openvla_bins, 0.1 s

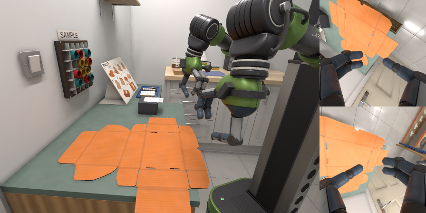R 115 -37 608, -3 100 -8, 40 -6 -91, 39, tips 0 -29 129, 12 28 130, -12 28 130. L 112 49 394, -31 65 69, 24 76 -61, 39, tips 0 29 130, 12 -27 130, -12 -27 130. Base. Camera 1240, 3 -93 -38

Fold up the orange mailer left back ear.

128 127 129 128 128 128 80 128 128 128 128 128 128 128 128 128 128 127 129 128 128 128 81 128 128 128 128 128 128 128 128 128 131 132 126
